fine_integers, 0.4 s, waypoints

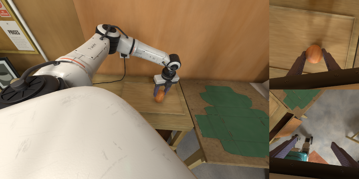R 388 -207 1277, 0 0 -100, 0 -100 0, 128. L 519 385 852, 6 17 -98, 94 -35 0, 58. Base. Head 57 44. Camera 113 67 1358, 40 60 -69, 84 -55 0
38764,-20717,127651,-31399,26,-33,12800,51918,38451,85151,-24865,-17263,-2258,5777,0,0,0,9899,7674

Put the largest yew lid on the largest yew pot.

38947,-20611,127630,-31409,25,0,12800,50933,39001,89616,-24286,-18023,-2197,4732,14,0,-3,9894,7673
